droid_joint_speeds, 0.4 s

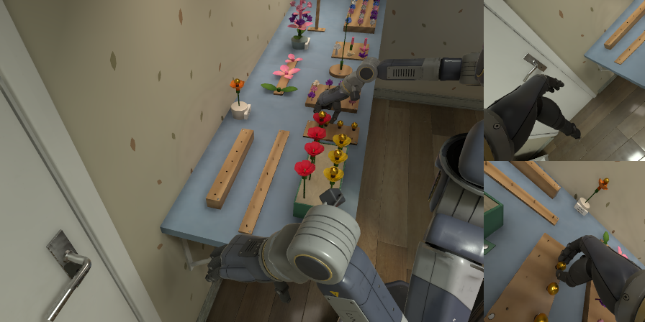R joints 75 59 -96 77 68 -42 -13, 525 -372 37, -1 0 -100, 97 25 -1, 18, tips 15 29 124, 24 62 125, 6 62 125, -10 40 65, -21 39 59. L joints 90 52 -37 119 67 -111 -4, 334 421 303, 0 0 -100, -100 0 0, 96, tips 15 12 123, 21 -106 124, 4 -106 125, -13 -107 122, -28 -104 102. Torso joints 590. Base. Camera 148 676 872, 43 -59 -69, -84 -54 -6

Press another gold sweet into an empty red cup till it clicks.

[0.01, 0.03, 0.02, 0.05, 0.01, -0.04, 0.03, 0.85, 0.000, 0.000, 0.000, 0.000, 0.000, 0.000, 0.000, 0.000, 0.000, 0.000, 0.000, 0.000, -0.001, 0.001, -0.003, 0.00, 0.00, 0.00, 0.00, 0.00, 0.00, 0.00, 0.00, 0.000, 0.000, 0.000, 0.000, 0.000, 0.000, 0.000, 0.000, 0.000, 0.000, 0.000, 0.000, 0.000, 0.000, 0.000, 0.000, 0.000, 0.000, 0.000]
